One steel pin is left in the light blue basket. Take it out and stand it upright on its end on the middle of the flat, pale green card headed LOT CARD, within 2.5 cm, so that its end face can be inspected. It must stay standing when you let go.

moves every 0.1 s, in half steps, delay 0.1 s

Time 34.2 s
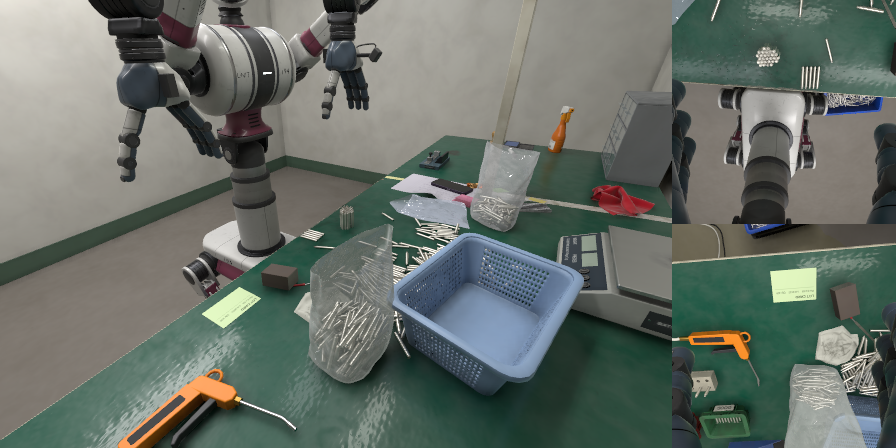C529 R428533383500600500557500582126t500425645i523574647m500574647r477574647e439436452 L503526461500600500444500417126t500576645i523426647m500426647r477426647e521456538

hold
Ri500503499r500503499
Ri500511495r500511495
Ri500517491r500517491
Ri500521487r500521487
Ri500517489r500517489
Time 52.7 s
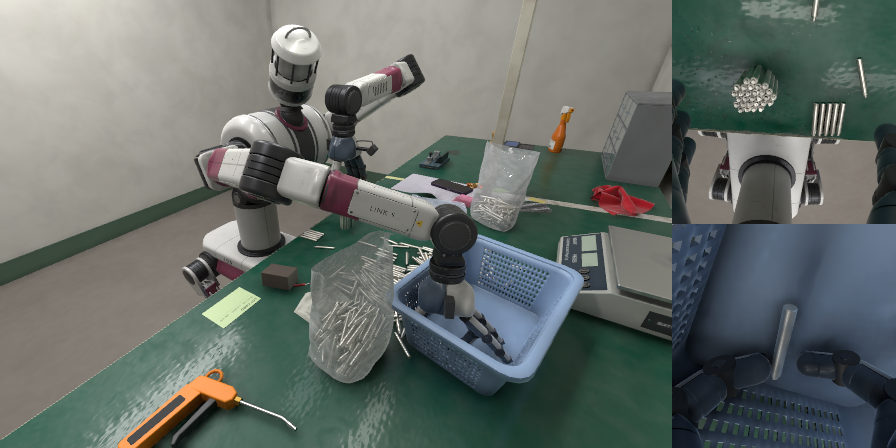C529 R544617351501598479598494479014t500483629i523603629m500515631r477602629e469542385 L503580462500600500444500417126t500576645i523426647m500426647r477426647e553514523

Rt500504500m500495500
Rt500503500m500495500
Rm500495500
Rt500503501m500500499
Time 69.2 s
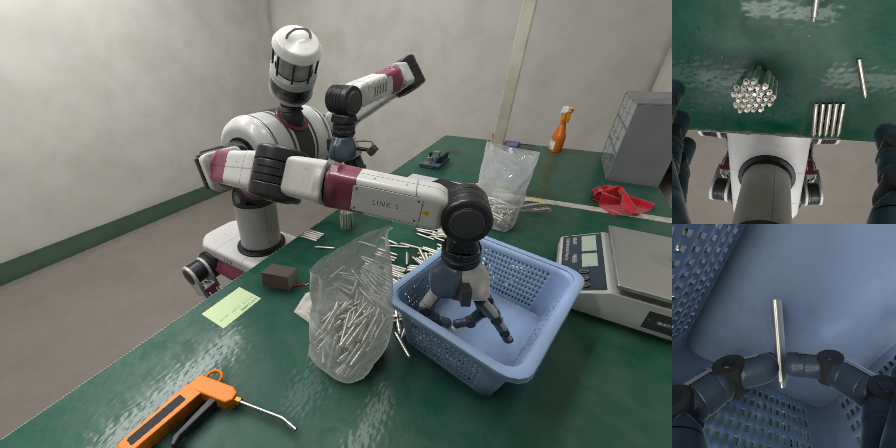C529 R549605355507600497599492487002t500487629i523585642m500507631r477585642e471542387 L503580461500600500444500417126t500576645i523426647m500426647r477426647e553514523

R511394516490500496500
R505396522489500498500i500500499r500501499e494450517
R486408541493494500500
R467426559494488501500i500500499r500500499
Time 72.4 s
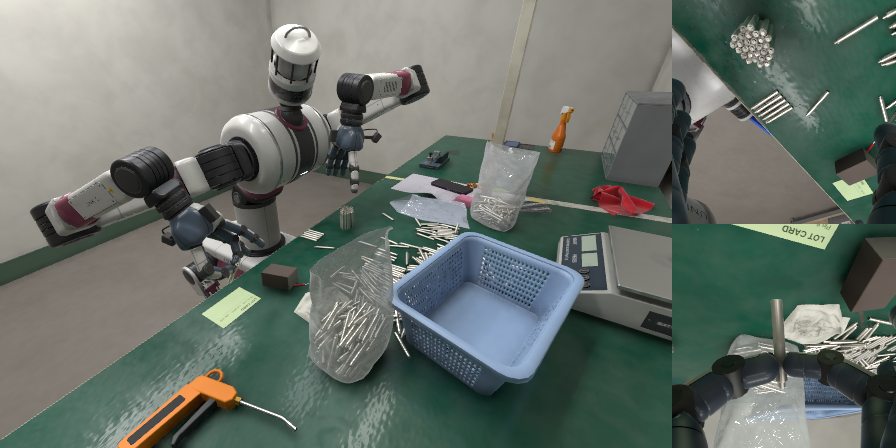C529 R446588377556583494518495598002t500487629i523578645m500507631r477577645e347574407 L503574462487599493535498406126t500576645i523426647m500426647r477426647e560521528

R477530514497472475500e471528572 L501496498501478503500
R474530514497472475500e481532564 L500496500501484503500
R474530514497474475500e483526560 L500498500499492502500
R477530514496474476500e488516549 L500500500
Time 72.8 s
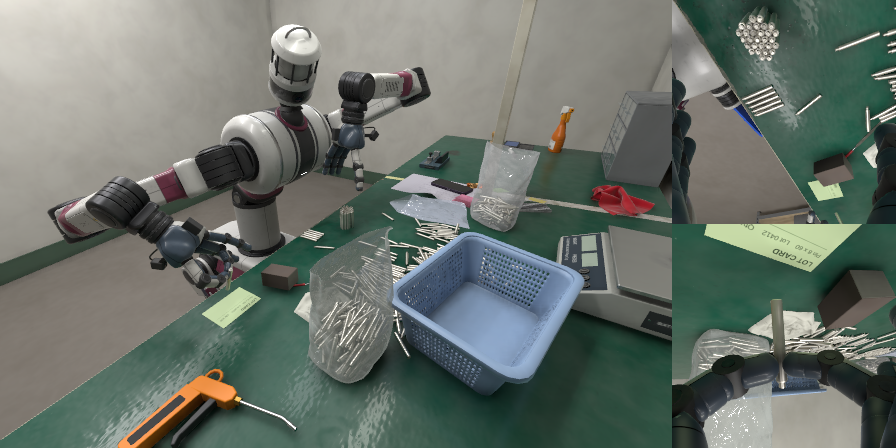C529 R441594381570571505497496600002t500487629i523578645m500507631r477577645e341582423 L503573462485599491550500413126t500576645i523426647m500426647r477426647e561523529

R480524513497478479500 L500500500500500500500
R483520508498482485500 L500500500
R492512505500490493500
hold
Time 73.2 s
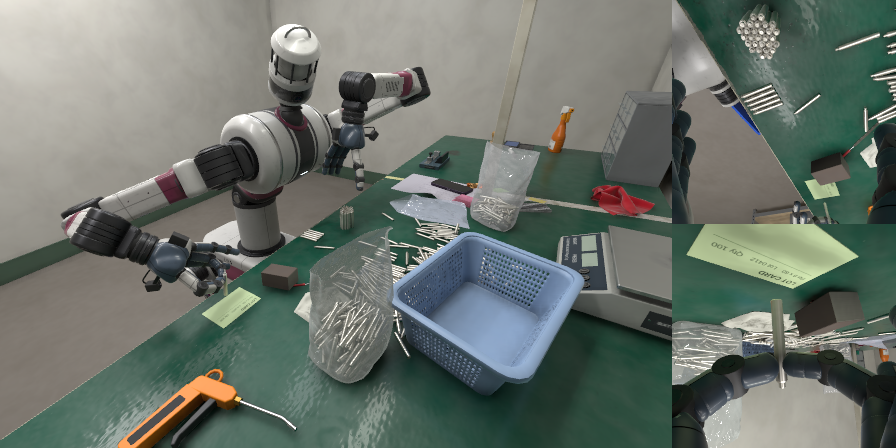C529 R437599383579559516480500598002t500487629i523578645m500507631r477577645e340587431 L503573462485598491551500414126t500576645i523426647m500426647r477426647e561523529

R499498502500500500500
hold
R500500500
R503504499499500497500e499496502
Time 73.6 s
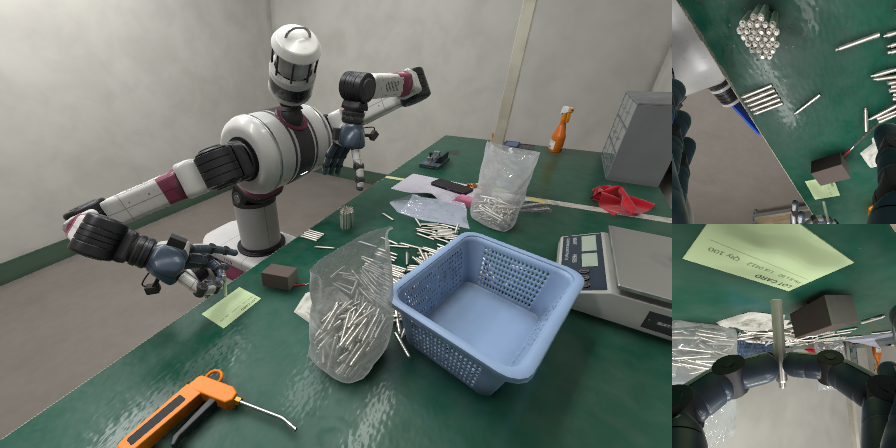C529 R436600384579558517479500598002t500487629i523578645m500507631r477577645e340587432 L503573462485598491551500414126t500576645i523426647m500426647r477426647e561523529

R502510501500498496500e497494505
R502512501500500496500e495490508
R502510501500500496500e494492510
R502510501500500496500e498498506
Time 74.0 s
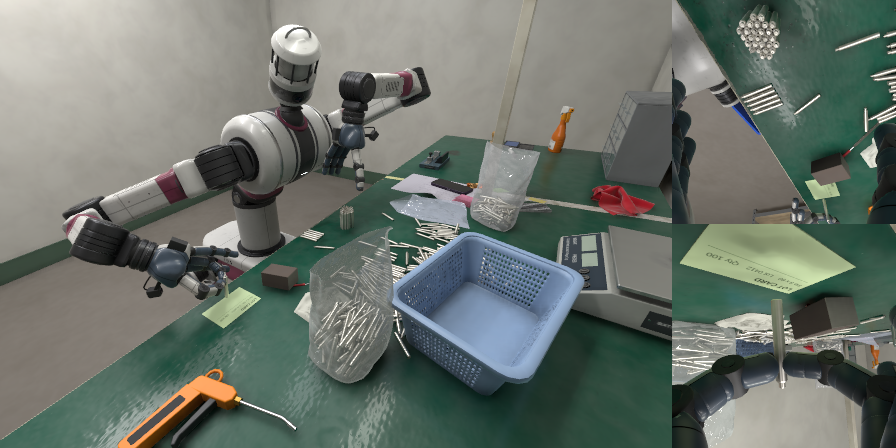C529 R437601384581557518479500598002t500487629i523578645m500507631r477577645e339586432 L503573462485598491551500414126t500576645i523426647m500426647r477426647e561523529

R502512501502500494500e501504506
R502510501502500494500
R502510501500500496500
R502510501500500496500
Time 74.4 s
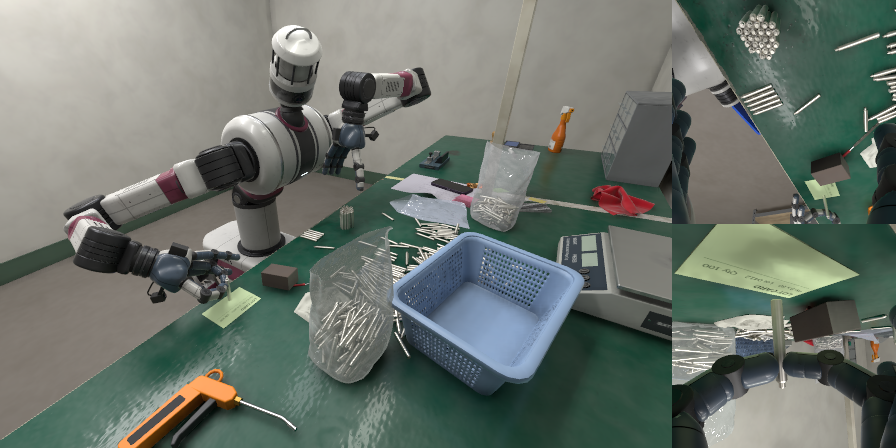C529 R437604384583553518479500598002t500487629i523578645m500507631r477577645e339586434 L503573462485598491551500414126t500576645i523426647m500426647r477426647e561523529

R503512502500500496500
R503510502500500496500
R502510501500500496500e497496505
R502510501e493484503
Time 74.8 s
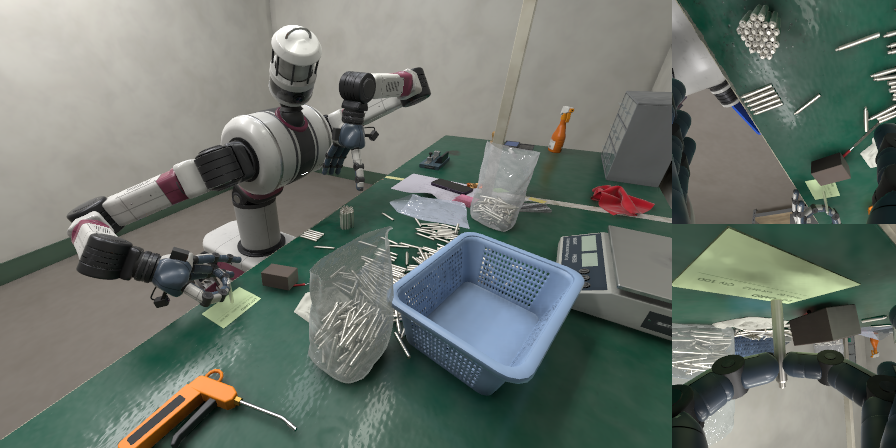C529 R438606385585550518479500598002t500487629i523578645m500507631r477577645e340588435 L503573462485598491551500414126t500576645i523426647m500426647r477426647e561523529

R499510502e494482501
R500508500e498492499
R501506498e500500500
R500506500e499500502
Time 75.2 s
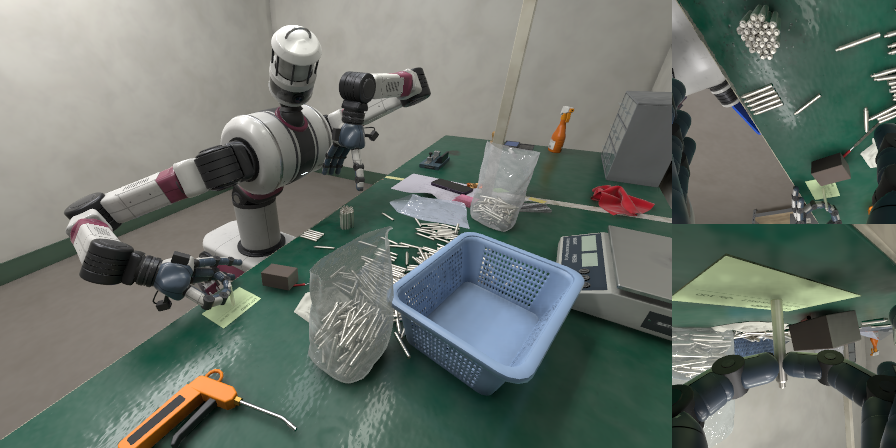C529 R438608385585549518479500598002t500487629i523578645m500507631r477577645e339586435 L503573462485598491551500414126t500576645i523426647m500426647r477426647e561523529

Re499500502
R500498500
hold
R500498500
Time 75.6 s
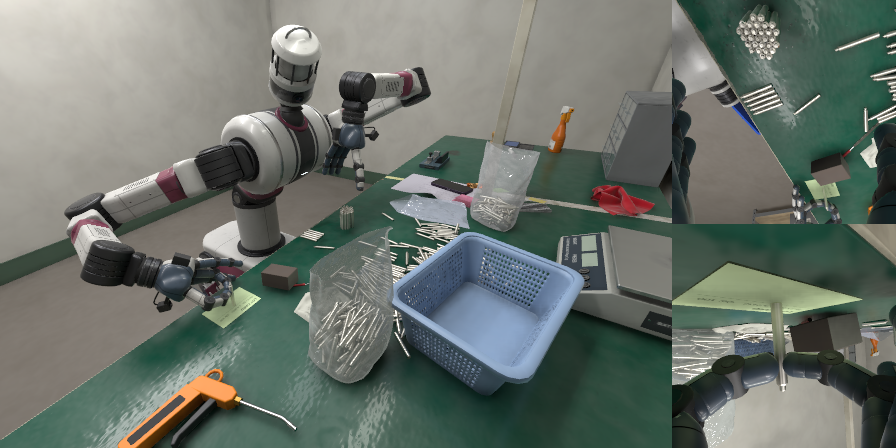C529 R438608385585549518479501598002t500487629i523578645m500507631r477577645e339586435 L503573461485598491551500414126t500576645i523426647m500426647r477426647e561523529

hold
hold
hold
Rt500502499m500496498
Rt500501500m500499500
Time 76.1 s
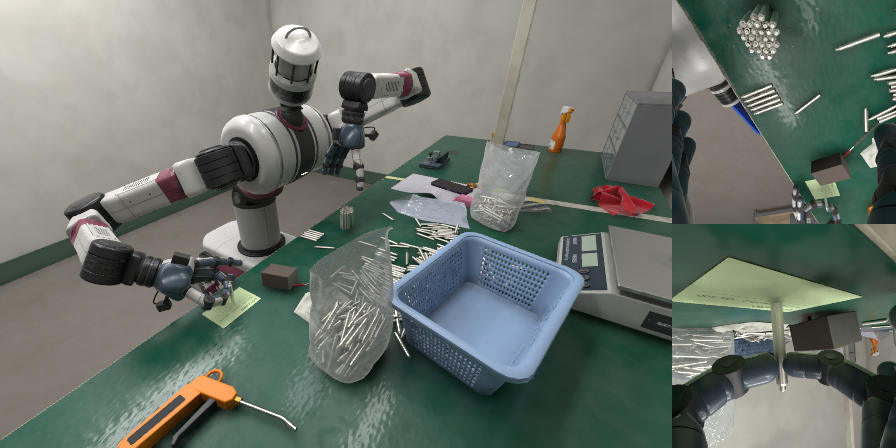C529 R438608385585549518479501598002t500487629i523578645m500507631r477577645e339586435 L503573462485598491551500414126t500576645i523426647m500426647r477426647e561523529

Rt500499500m500501500
Rt500497500m500503500
Rt500495500m500505500
Rt500490500i500510495m500512500r500510495
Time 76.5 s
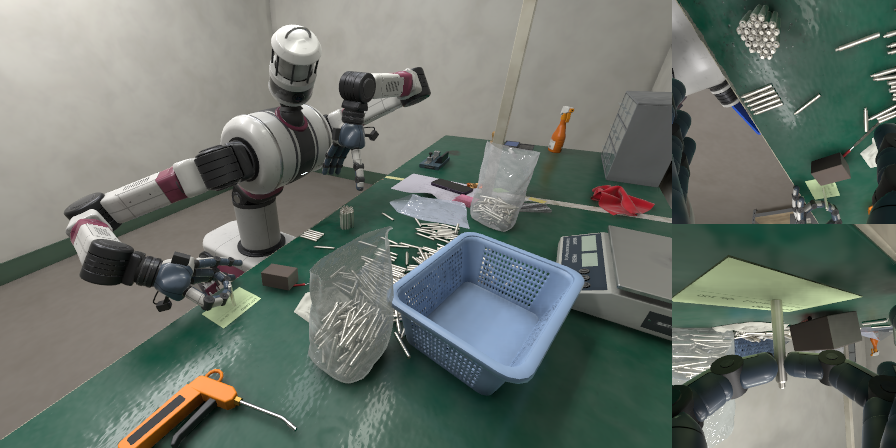C529 R438608385585549518479501598005t500486629i523578645m500508631r477577645e339586435 L503573462485598491551500414126t500576645i523426647m500426647r477426647e561523529

Rt500483501i500517491m500519500r500514492
Rt500481502i500514492m500521501r500517490
Rt500486502i500513491r500513491
Ri500510492r500511492
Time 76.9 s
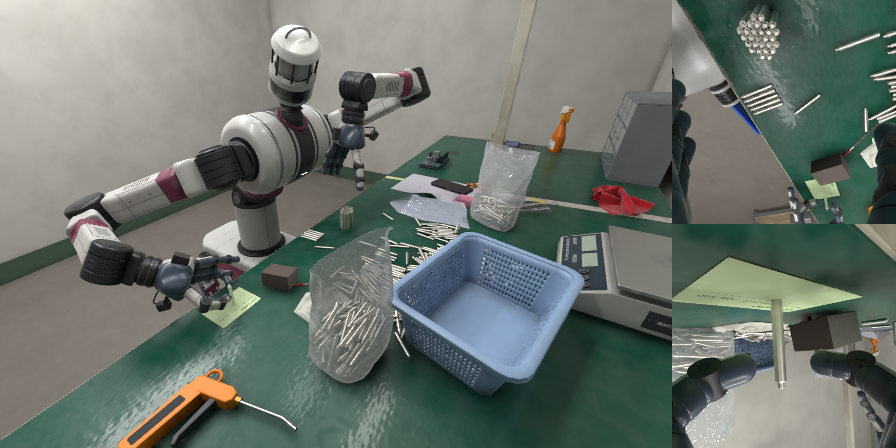C529 R438608385585549518479501598040t500470631i523592637m500528632r477592637e339586435 L503573462485598491551500414126t500576645i523426647m500426647r477426647e561523529

Rt500497500i500508494r500508494
Ri500505496
Rr500503498
Ri500501499
R497498501
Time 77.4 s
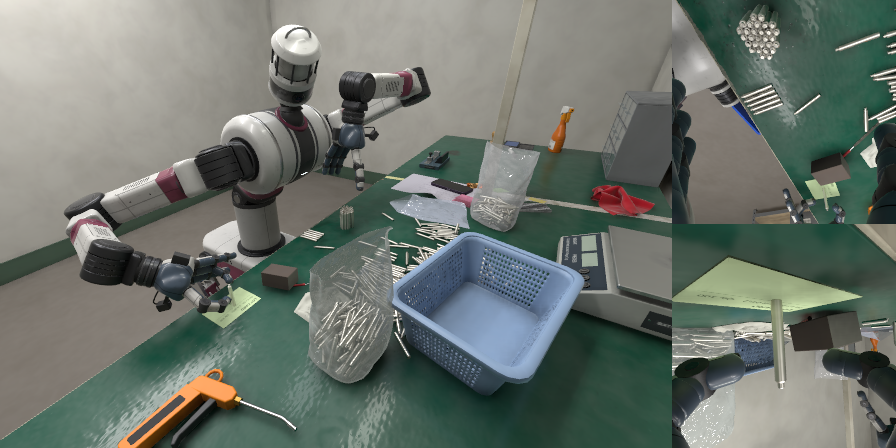C529 R438608385585549518479501598050t500465631i523602630m500533632r477602630e339586435 L503573462485598491551500414126t500576645i523426647m500426647r477426647e561523529

R494496498
R485490498r500502498
R473480494
R463464491
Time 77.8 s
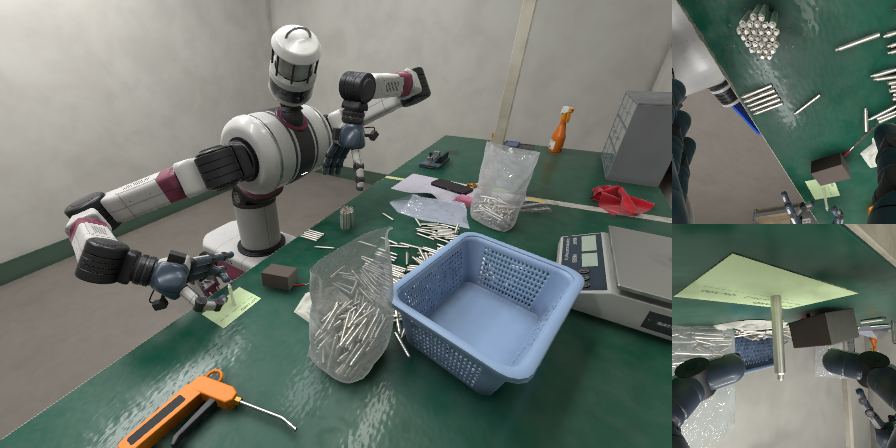C529 R436606384585549518479501598050t500465631i523602629m500533632r477601631e338585436 L503573462485598491551500414126t500576645i523426647m500426647r477426647e561523529

R456444491501500498500
R454428490
R459420490
R468424494
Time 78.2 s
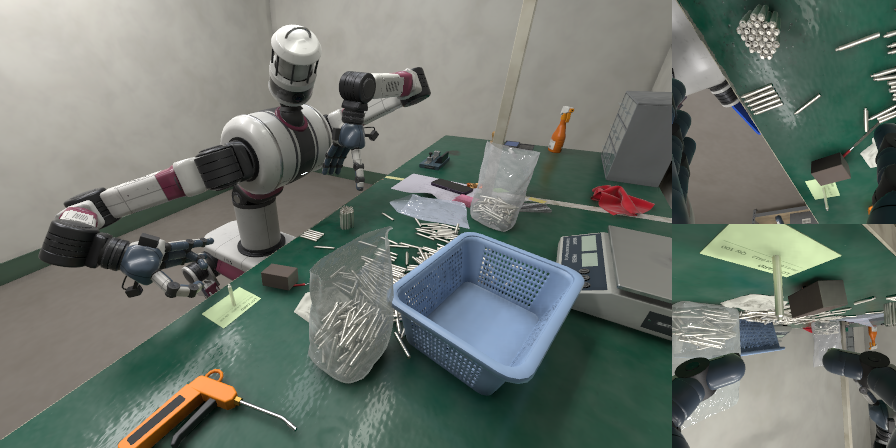C529 R426593382585549518479500598050t500465631i523602629m500533632r477601631e337582438 L503573462485598491551500414126t500576645i523426647m500426647r477426647e561523529

R479436496
R488456497
R496480500
R500494500
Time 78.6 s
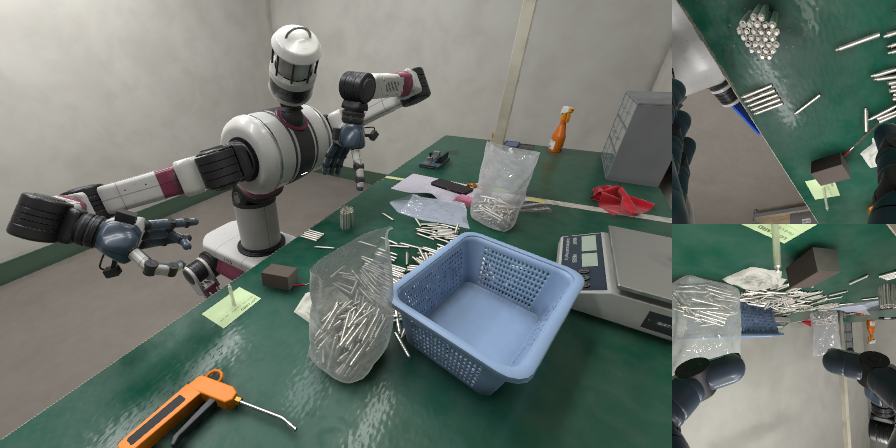C529 R422582381585549518479500598050t500465631i523602629m500533632r477601631e337578437 L503573462485598491551500414126t500576645i523426647m500426647r477426647e561523529

hold
hold
hold
hold
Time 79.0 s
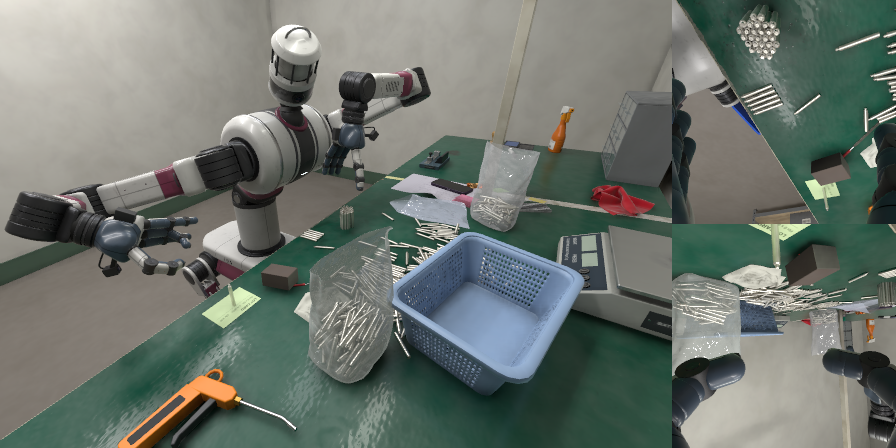C529 R422581381585549519479500598050t500465631i523602629m500533632r477601631e337578437 L503573462485598491551500414126t500576645i523426647m500426647r477426647e561523529

hold
hold
hold
hold
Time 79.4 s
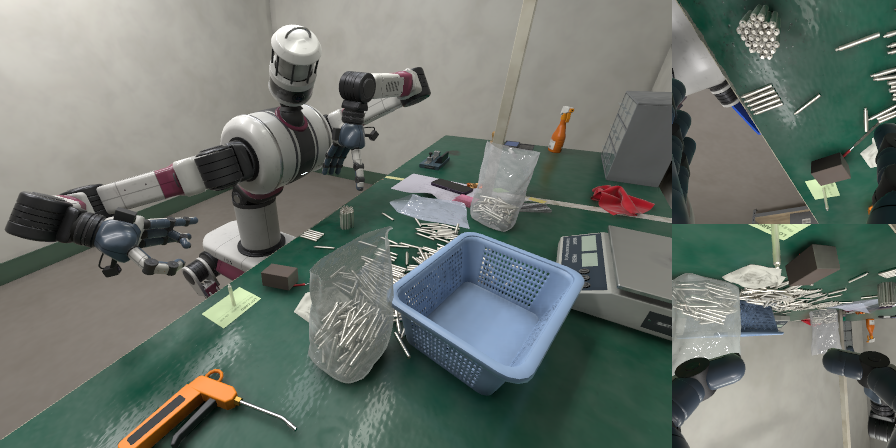C529 R422581381585548519479500598050t500465631i523602629m500533632r477601631e337578437 L503573462485598491551500414126t500576645i523426647m500426647r477426647e561523529

done
